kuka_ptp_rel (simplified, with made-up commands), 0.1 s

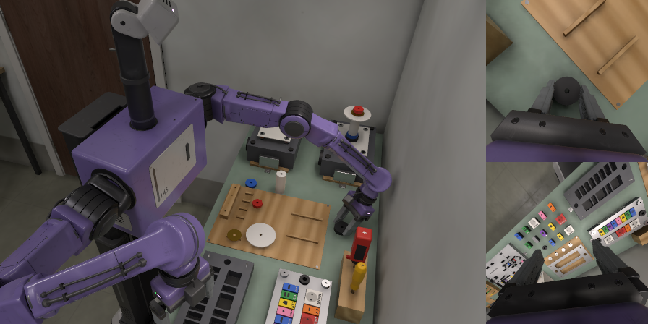R joints 159 79 48 123 64 134 -170, 369 -329 373, 0 0 -100, 29 96 0, 94. L joints 94 12 -4 44 42 -85 50, 561 313 18, -29 -31 -91, -73 68 0, 47. Torso joints 780. Base. Camera 630 -636 1092, -32 68 -66, 90 44 1

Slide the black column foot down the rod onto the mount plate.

R: PTP_REL {A1 -0.04, A2 -0.06, A3 0.03, A4 -0.01, A5 0.06, A6 -0.05, A7 0.06}
L: PTP_REL {A1 4.36, A2 0.81, A3 -1.48, A4 6.08, A5 -1.54, A6 1.77, A7 -3.14}
L: GRIP(37.4)
